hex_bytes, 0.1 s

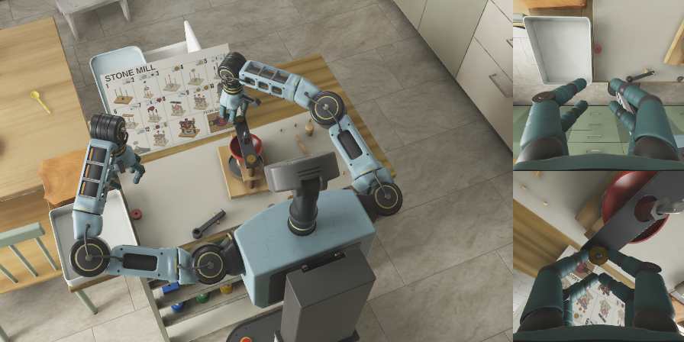R -61 1461 1170, 0 100 0, -49 0 -87, 21, tips 18 -18 131, 19 19 130, -19 7 127, -19 -7 127. L -347 1349 869, 1 100 0, 93 -1 37, 31, tips 19 23 131, 19 -24 131, -19 -24 131, -19 24 131. Base. Camera 1649, 0 83 55, 100 -1 0

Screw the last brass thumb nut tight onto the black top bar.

8037DD7FF80A7F999AF257FF7EF8038008198008008128048007EE804800800800800800800B7A800800800800800800800800800800800800800800800
